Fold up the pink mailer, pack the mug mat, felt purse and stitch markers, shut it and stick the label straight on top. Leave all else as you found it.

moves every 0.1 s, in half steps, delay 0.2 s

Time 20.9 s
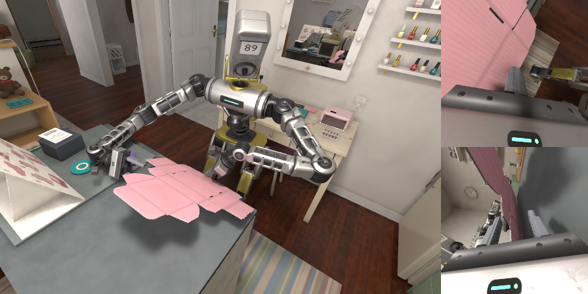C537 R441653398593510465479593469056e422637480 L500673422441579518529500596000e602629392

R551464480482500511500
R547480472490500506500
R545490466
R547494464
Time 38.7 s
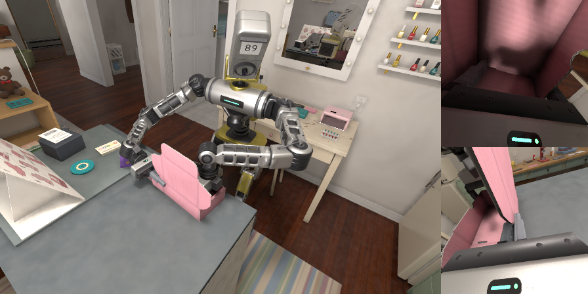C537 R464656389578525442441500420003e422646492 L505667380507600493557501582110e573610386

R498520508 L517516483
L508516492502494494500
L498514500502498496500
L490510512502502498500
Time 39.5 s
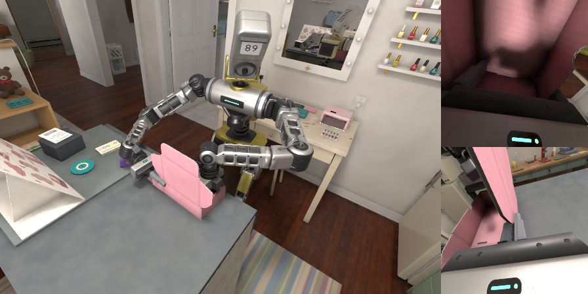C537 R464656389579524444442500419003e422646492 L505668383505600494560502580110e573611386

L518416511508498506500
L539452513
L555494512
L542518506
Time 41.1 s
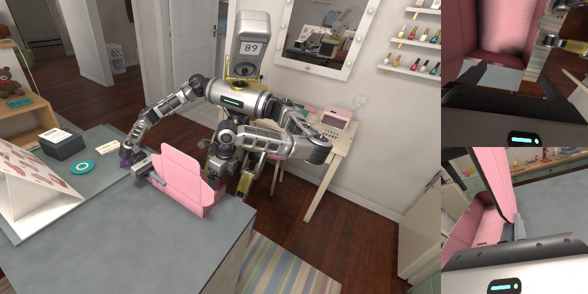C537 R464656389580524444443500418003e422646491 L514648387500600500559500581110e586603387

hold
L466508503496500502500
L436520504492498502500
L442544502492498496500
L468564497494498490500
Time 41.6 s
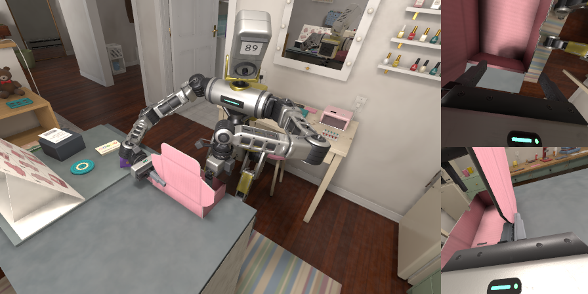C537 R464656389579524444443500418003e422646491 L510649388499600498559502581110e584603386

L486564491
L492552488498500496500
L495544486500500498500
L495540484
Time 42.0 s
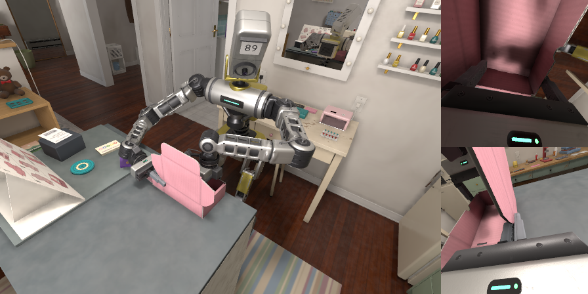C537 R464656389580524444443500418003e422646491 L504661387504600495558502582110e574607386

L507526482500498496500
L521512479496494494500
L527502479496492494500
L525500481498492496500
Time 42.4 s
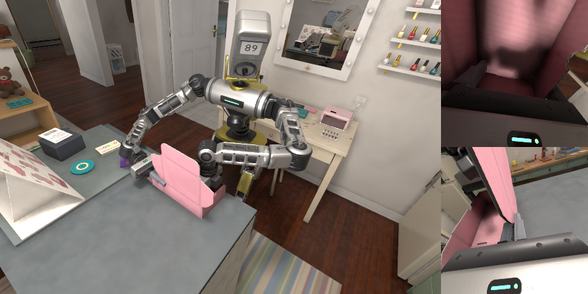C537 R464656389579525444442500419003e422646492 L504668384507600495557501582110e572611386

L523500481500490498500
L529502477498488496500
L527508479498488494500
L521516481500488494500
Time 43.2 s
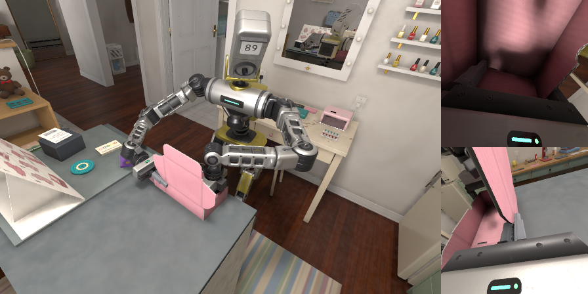C537 R466656388579525444442501419003e422646491 L509668381506600494555502584110e577611386

L519524485506486488500
L519524485506486488500
L519524485
hold
hold
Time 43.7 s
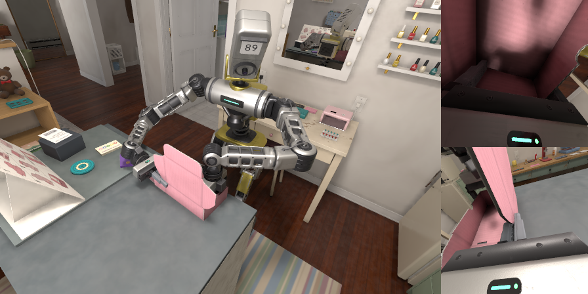C537 R466656388579525444442500419003e422646491 L509668381507600496555500584110e576611386

L523524483
L525526481504486490500
L527528479506486488500
L531528477
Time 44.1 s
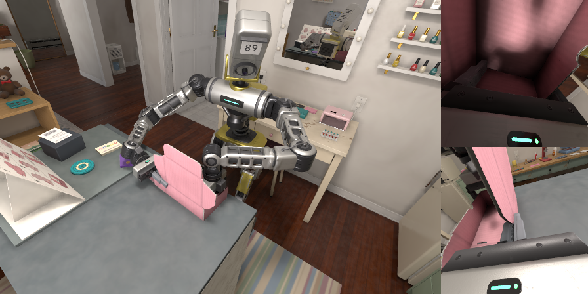C537 R466656388579525444442500419003e422646491 L509669381508600496554500584110e576611386

hold
hold
hold
L521522485502486488500
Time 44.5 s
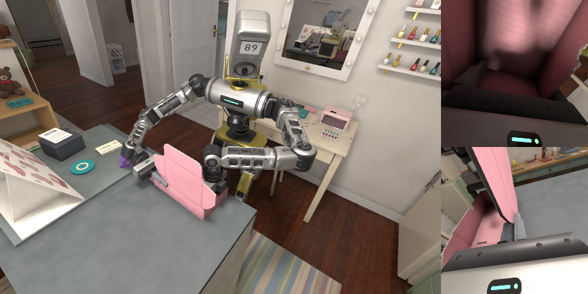C537 R466656388579525444442500419003e422646491 L509669381507600497556499583110e577612386

L512516492500490490500
L502510498498494492500
L494504504498496496500
L484498511500500500500
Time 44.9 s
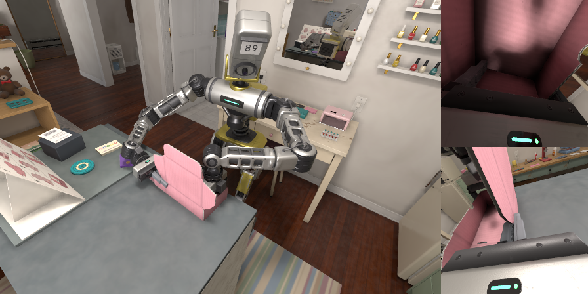C537 R466656388579525444442500419003e422646491 L509669381507600495556500583110e577612386

L477490517502504502500
L483462517506502508500
L493430514508500512500
L508414512508498510500
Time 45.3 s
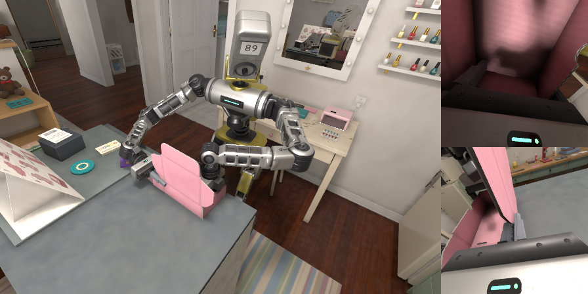C537 R464656389580524444442501418003e422646492 L506668383506600495558501581110e575612386

L521420513506500506500e528462501
L539456513504500502500
L551492512
L536516507
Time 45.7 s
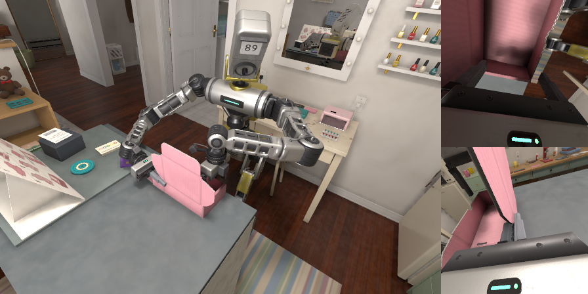C537 R464656389580524445443500418003e422646491 L509651386500600499558501581110e579605386

L514524501
L500526500
L498524500
L500522500
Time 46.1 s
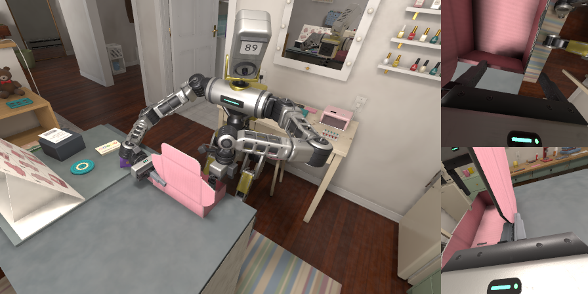C537 R464656389580525445443501418003e422646491 L515654387500600500558501582110e587606386

L500516500
L500490500
L500464500
L498462498
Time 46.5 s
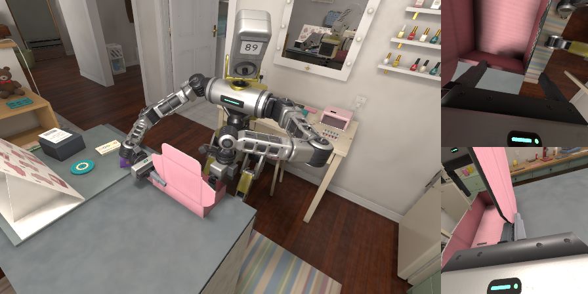C537 R464656389579525445443500418003e422646491 L515654387499600498558502582110e587606387

L498480500
hold
hold
hold
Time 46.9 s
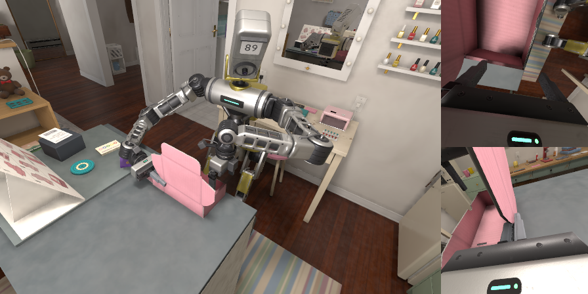C537 R464656389580524445443500418003e422646491 L515648387500600500558500582110e586604387

L506492454513498518460
L513482411523496535460
L518478389530496543460
L512478391528496543480
L504478394528494543500
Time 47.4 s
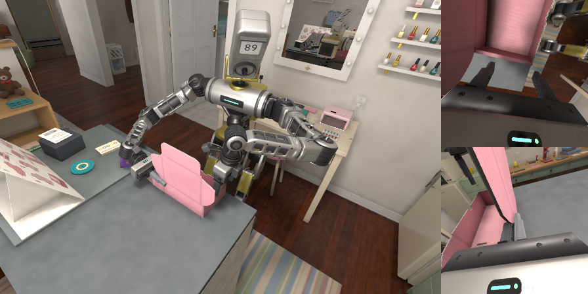C537 R464656389580524445443500418003e422646491 L516646378488599508557500582070e592606387

L490482398528490545500
L464490407528484549500
L441498420528480551500
L426506461524488545500
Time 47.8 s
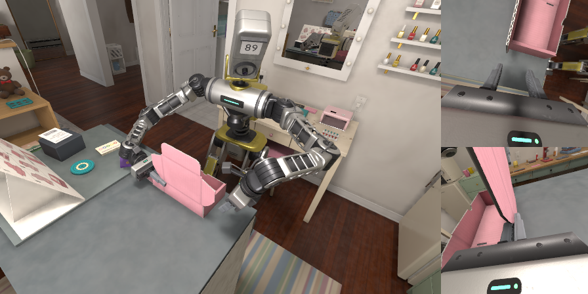C537 R464656389580524445443500418003e422646491 L517641356456586527553500585050e594610388

L430512507519498535500
L466512547513510526500
L507506568511518522500
L513498578515522523500
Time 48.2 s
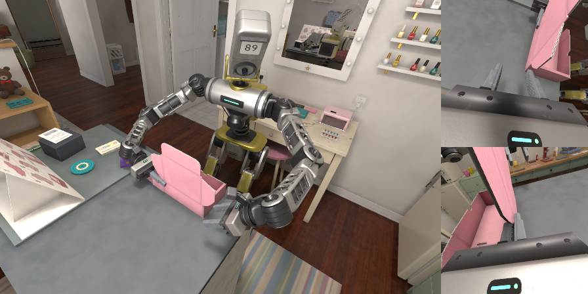C537 R464656389580524445443501418003e422646491 L504642347429561537546499589050e583617387

L495492582517522525500e530534511
L467488575517514525500e516528509
L448484560517504523500
L437484534515498517500
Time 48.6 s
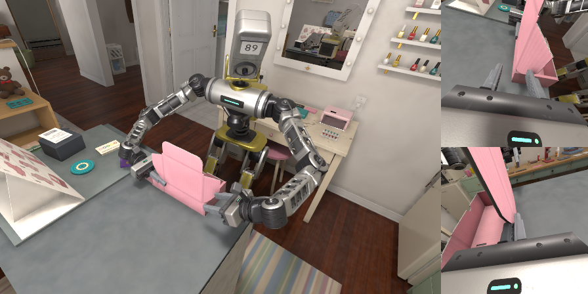C537 R464656389581523446444500417003e422646491 L505642363426544552558500582050e591625389

L438490512513496514500
L458496500
hold
hold
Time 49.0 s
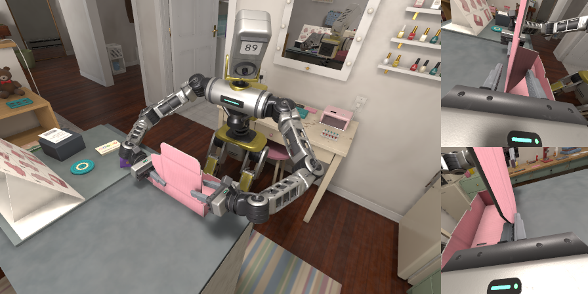C537 R464656389580523445443501418003e422646491 L493639371422527556558500581050e588630390

hold
hold
L498502498500500500460
L498502498500500500460
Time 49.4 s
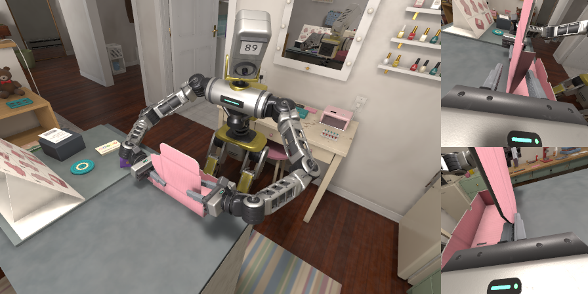C537 R464656389580524445443501418003e422646492 L491638371421526556558500582050e586630390

L498502498500498500472
hold
hold
hold
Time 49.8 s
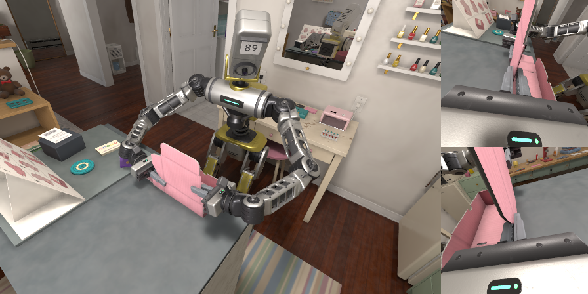C537 R464656389580524445443501418003e422646491 L491638371421526556558500582007e586630390

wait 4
L498502498500500500540
L498502498500500500540
L498502498500500500531
hold
L506502500
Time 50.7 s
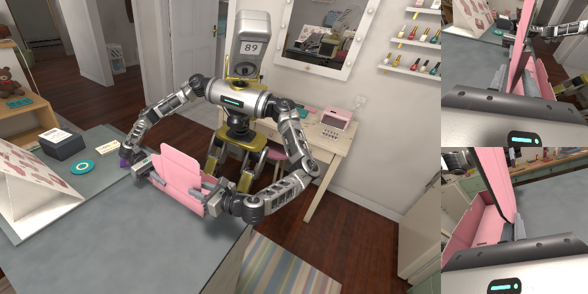C537 R464656389580524445443501418003e422646492 L491639371421526556558500582047e586631390

L518502501
L540500494498500496500
L563498482496500492500
L578492493487498482500
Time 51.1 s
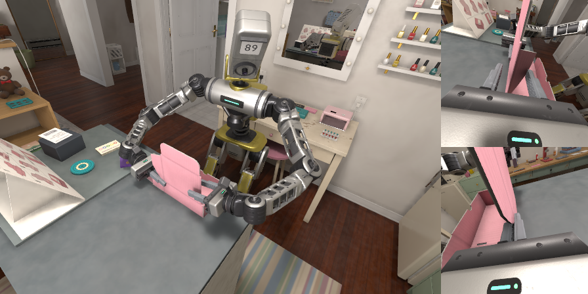C537 R464656389580524445443501418003e422646492 L493639371421526556558500582050e588631390

L579482529477496467500
L560482546478478461500
L527496533489452468500
L503512516497434480500
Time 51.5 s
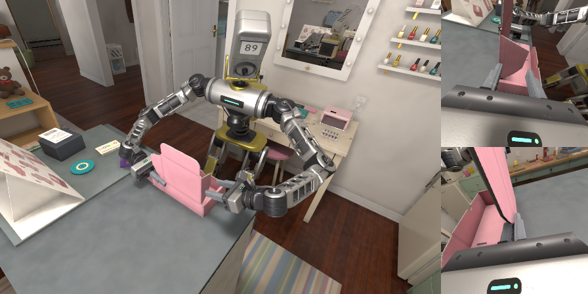C537 R464656389580524445443501418003e422646491 L508637372425542551556500583050e602625392

L490514508502430488500
L488516504502432492500e545466524
L490514504502436494500e527468515
L494512502504440494500e508486506
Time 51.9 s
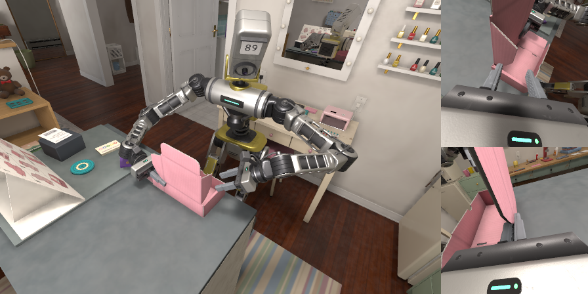C537 R464656389580524445443501418003e422646491 L511637377420558515516497599050e619618399

L496514502504442494500
L496516502502440492500e477516485
L496514502502436492500e451526472
L498514502502428492500e426532461
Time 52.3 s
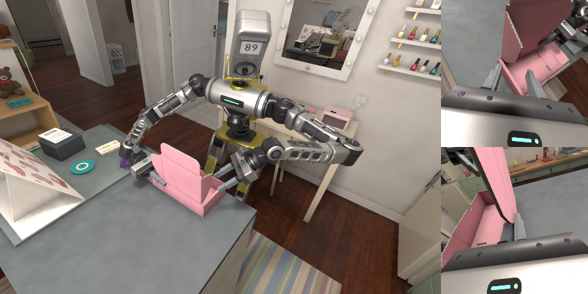C537 R464656389580524445443501418003e422646491 L510640378424562480472496596050e622614400

L500516502502422492500e402520452
L502510502502436494500e404506462
L500506500500464496500e443502478
hold
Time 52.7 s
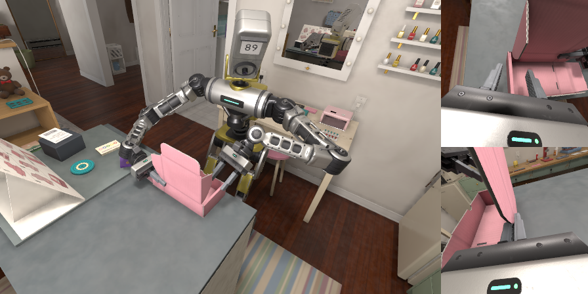C537 R464656389580524445443501418003e422646491 L510643380447566447429499570050e608619393

hold
L500502498500500500500
hold
hold
hold
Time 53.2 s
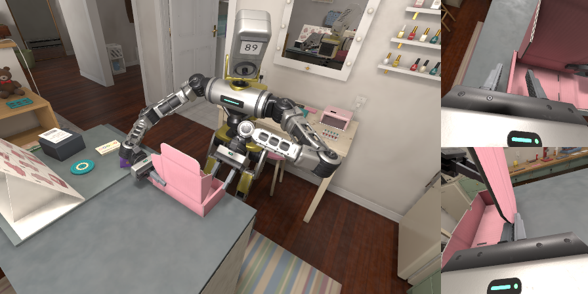C537 R464656389580524445443501418003e422646491 L510644380457567439418500558050e601620390

L498518498500500500494
L496536496
L494544496
L494544494500498500500
L494544494
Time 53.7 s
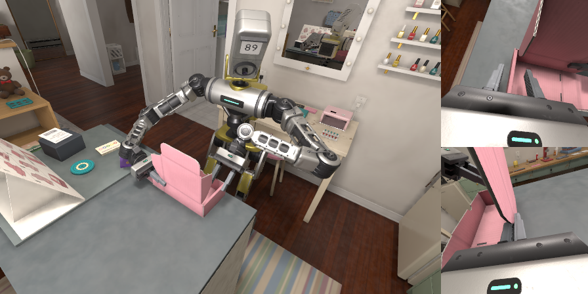C537 R464656389580524445443501418003e422646491 L510648380457567439418500558044e601622391

L494546492
L494546492
L496542492e500514504
L498526494e500506502
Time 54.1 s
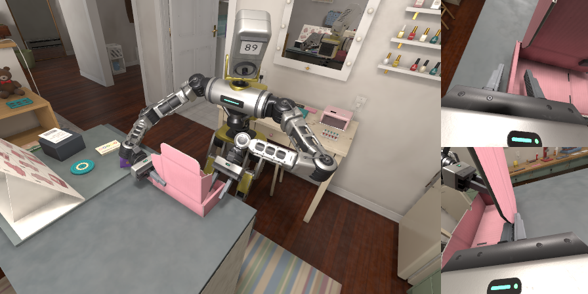C537 R464656389580524445443501418003e422646491 L508657379457566439418500557044e601626392

L498510496e500496498
Le498500500
hold
hold
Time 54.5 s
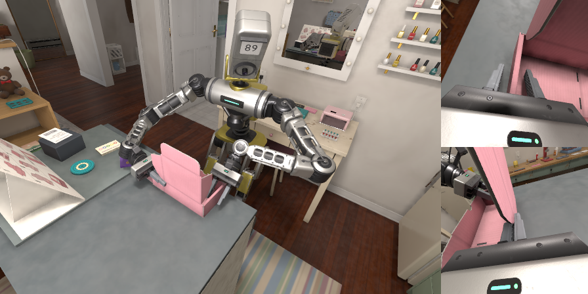C537 R464656389580524445443501418003e422646491 L508663378457566439418500557044e601628392

R500502498500500500500 L500502500
hold
hold
hold
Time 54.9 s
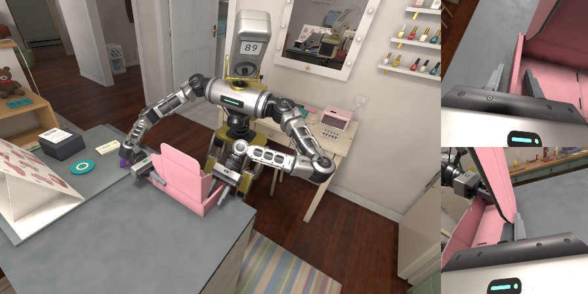C537 R464656389580524445443501418003e422646491 L508663378457566439418500557044e601628392

R500500500
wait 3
R500500500500500500523 L500500500500500500460
L500500500500500500460
L500500500500500500471
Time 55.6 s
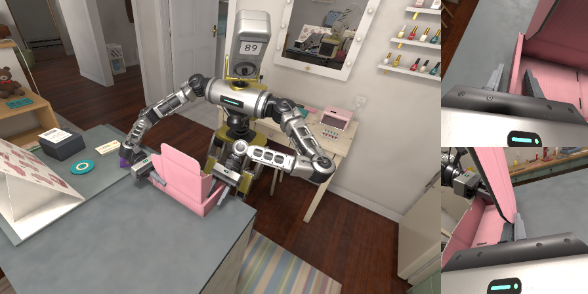C537 R464656389580525445443501418003e422646491 L508663378457567439418500557044e601628392

hold
hold
R475508517504500500500
R436522545
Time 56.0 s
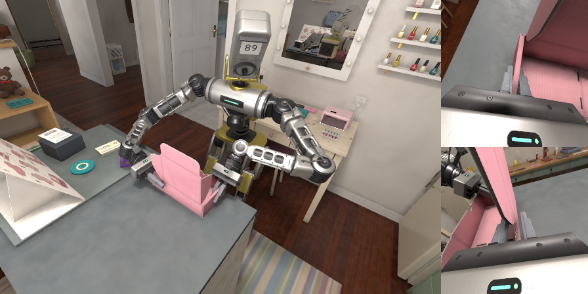C537 R464656389580525445443501418026e422646491 L508663378457567439418500557009e601628392

R406524564
R403516568500500502500
R419510535504500510500 L500502500
R442510488513500524500 L500504500
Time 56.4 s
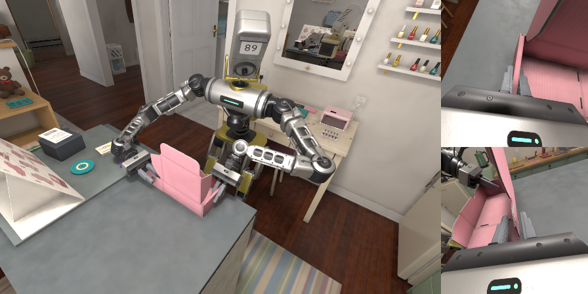C537 R450660399580526445443502418026e419645499 L508663378457567439418500557009e601628392

R467508467513500524500
R487506478509500514500
hold
R500500498
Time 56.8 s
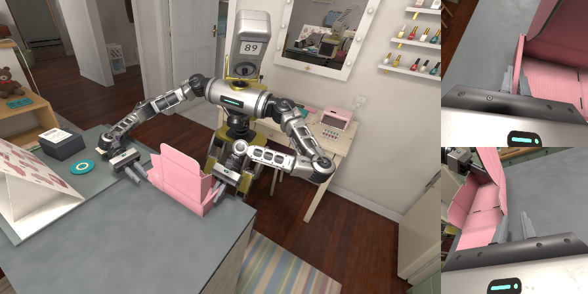C537 R439661398575540447443500418026e417640497 L508663378457567439418500557009e600628392

hold
hold
R506500498500500502474
R533506485508500512500
R559510478515500521500
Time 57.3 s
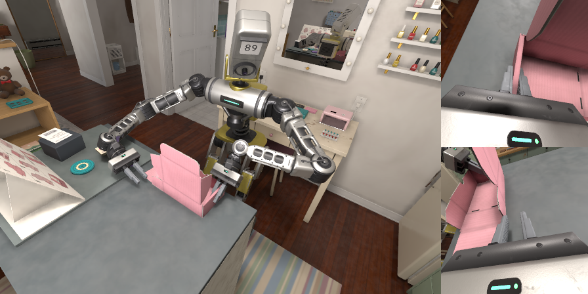C537 R439662398575541448443500418026e417640496 L508663378457566439418500557009e601628392

R564508504513500518500
R555504536504502508500
R552502542502510502500
R559500528502520500500
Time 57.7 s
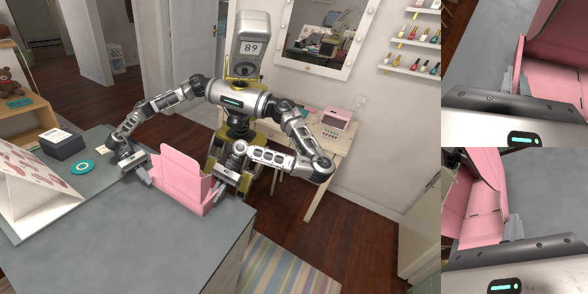C537 R449663396570552451443500418000e417637494 L508663378457567439418500557009e600628392

R564498508500530500500 L502504498
R564496488500538500500
R555492468500538498500
R540490454500534498500
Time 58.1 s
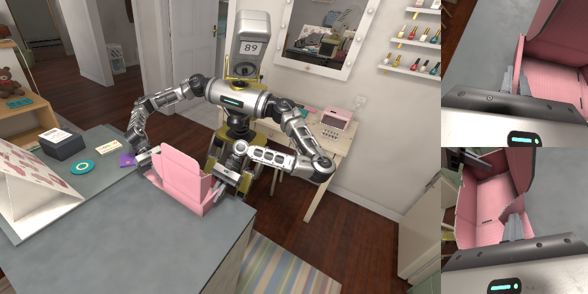C537 R461663402561554442431500427000e414637504 L507663378457567439418500558009e601628392

R518490449500526498500
R502490452500516500500
R495494470
R496498496500498500500
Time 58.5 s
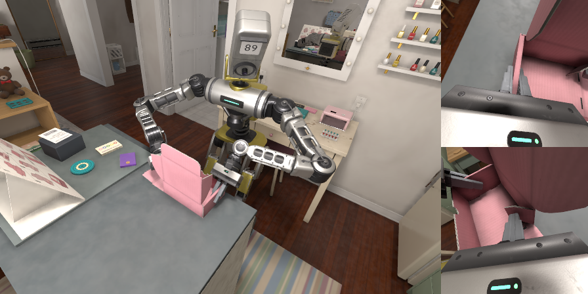C537 R470661393546553429416500446000e415636498 L508663377458567439417500556009e601628392

R496506542500476500500
R493510580500456502500
R472508593502456502500
R451504590504464504500
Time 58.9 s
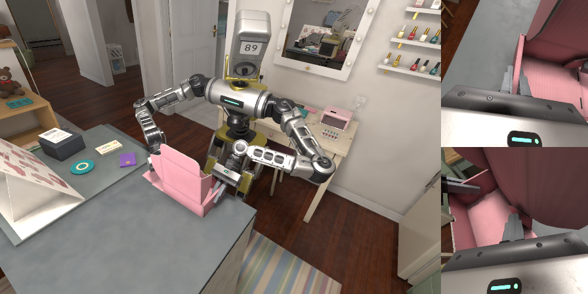C537 R469661393549554431418500442000e415636498 L508663377458567439418500557009e601628392

R437504586506470506500
R441506584506474506500
R479504587504484504500
R522502591
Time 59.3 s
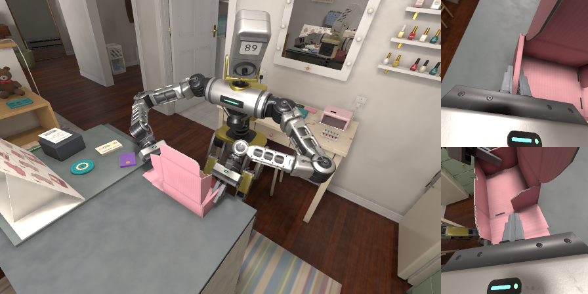C537 R460662412564557448437499422000e412633512 L508663377457566439418500557009e601628392

R544500592
R549500580502498500500
R557498524504498506500
R559498464508500510500e493518432
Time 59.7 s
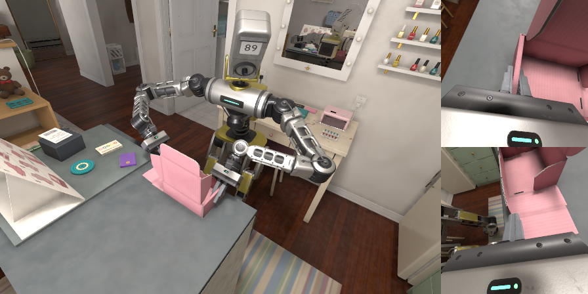C537 R461663431566559453442500418000e411627528 L508663377457567439418500557009e601628392

R527498433506500508500
R489500430
R479500435502496502500
R491500434500492500500
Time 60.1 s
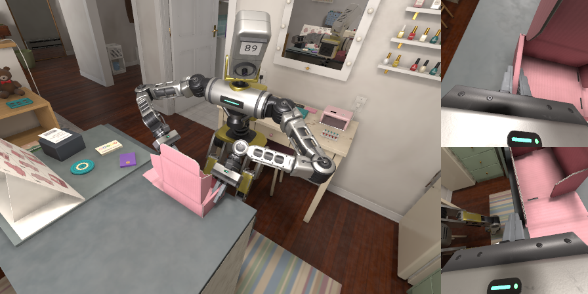C537 R471662428563564456443500418000e410629520 L508663378457566439418500557009e601629392

R514498435500486500500
R532500445500484500500
R548500460498482500500
R557500480498482500500
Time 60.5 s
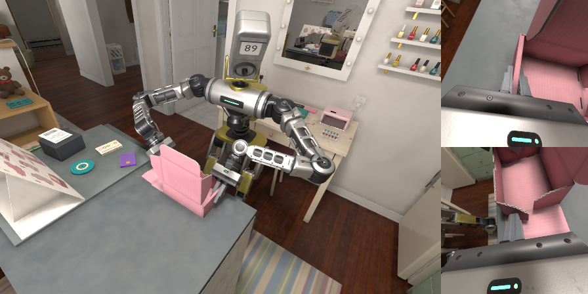C537 R470662415566564461448501415000e412633505 L508663377458566438417500556009e600629392

R554498500500484500500
R545498514500488500500
R525498515500492500500
R504500504500500500500
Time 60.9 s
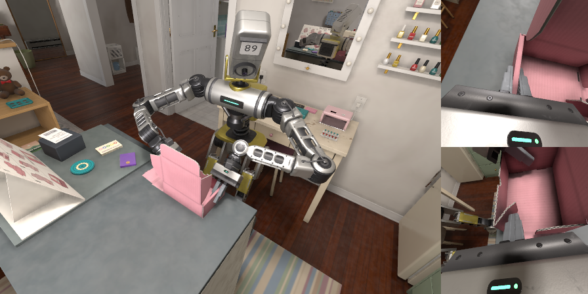C537 R481662410570564469460500408000e416635493 L508663377457566439418500557009e601629392

R467502487500514500500
R433502477502528504500
R416498497506528510500
R415492523509524514500
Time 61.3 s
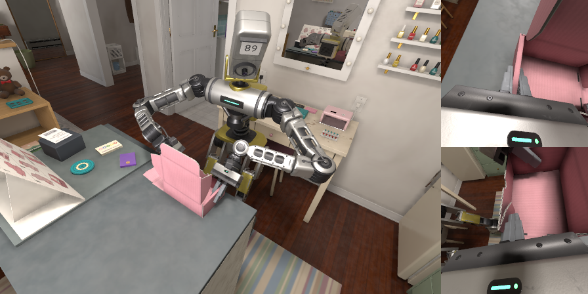C537 R481662410570564468459500409000e416635494 L508663378457566439418500557009e601629392

R418488541511520518500
R426490543511516518500
R453494528508510512500
R482498511
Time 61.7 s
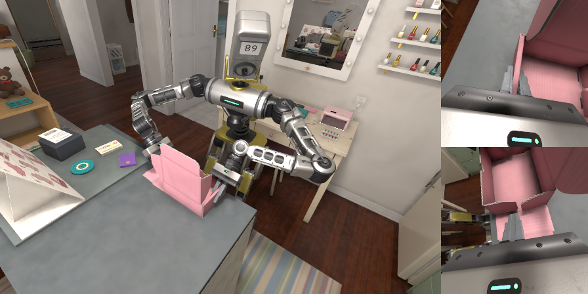C537 R463660414556573460442500418000e411629504 L508663378457566439418500557009e601629392

R498500502
R500502500500500500500
hold
R500500500
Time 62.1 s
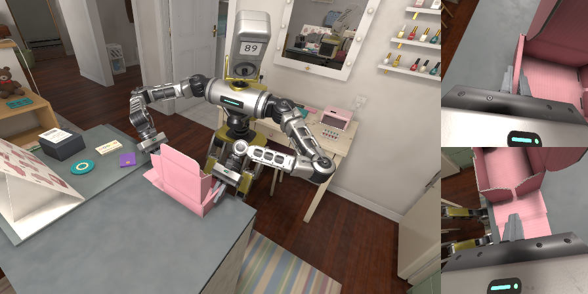C537 R457660417551577461439500421000e410627508 L508663377457566439418500557009e601629392

R494500506502500500540
R471500539506500506540 L500502500502500500500
R447502576510498512540 L500498500504500502500
R435504591512496512540 L502494500504500504500
R441510582510496510540e499468572 L502490500504500506500
